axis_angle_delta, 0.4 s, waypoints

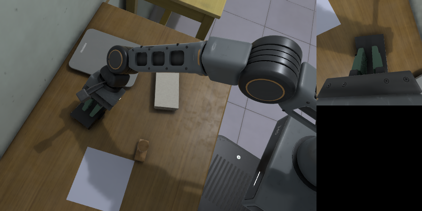R 677 208 43, 19 59 -79, 98 -3 22, 16. Camera 445 394 733, 10 -40 -91, -84 -53 14

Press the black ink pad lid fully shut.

position: 0.0 0.0 -1.6; rotation: -0.48 -0.80 -0.35 0.1
